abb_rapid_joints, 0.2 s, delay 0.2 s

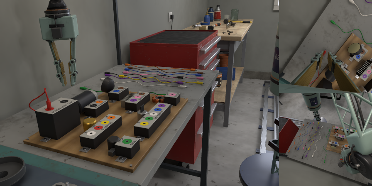R joints -1 72 43 -1 66 100, 1104 12 108, -1 -1 -100, -99 15 1, 22. Torso joints 260. Base. Camera 1008 1030 397, -17 -92 -34, -98 20 -5
MoveAbsJ [-0.8,71.6,43.0,-0.6,66.0,99.7], vmax, fine, tool0;
g_MoveTo 21.6;
Set_torso [259.9];
Set_base [0.0,0.0,0.0];

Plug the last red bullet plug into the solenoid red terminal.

MoveAbsJ [-1.6,73.0,40.6,-2.2,67.6,78.3], vmax, fine, tool0;
Set_base [-0.1,-0.1,0.0];
